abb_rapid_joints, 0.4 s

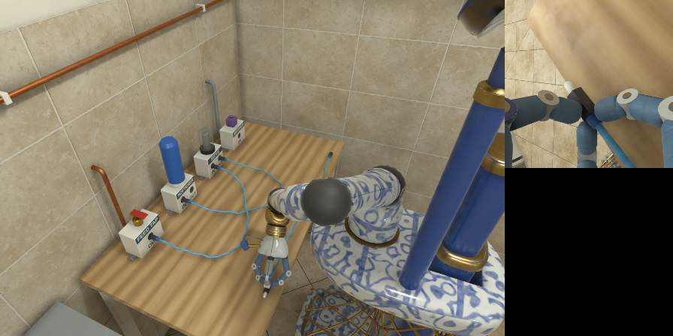R joints -77 59 -59 141 106 86 16, 290 265 38, -12 64 -76, 15 -74 -65, 13, tips 0 -16 131, 14 6 132, -12 5 132. Torso joints 530. Camera 81 756 907, 35 -70 -63, -91 -42 -3
MoveAbsJ [-76.7,58.9,-59.3,141.4,106.1,85.9,16.0], vmax, fine, tool0;
g_MoveTo 13.1;
Set_thumb [0.0,-15.6,130.9];
Set_index [13.8,6.2,131.9];
Set_middle [-11.9,4.9,132.1];
Set_torso [530.4];

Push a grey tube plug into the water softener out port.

MoveAbsJ [-73.1,51.3,-67.1,143.1,103.3,86.8,24.2], vmax, fine, tool0;
g_MoveTo 0.0;
Set_thumb [0.0,-14.9,130.3];
Set_index [8.3,4.8,129.0];
Set_middle [-5.6,3.4,128.3];
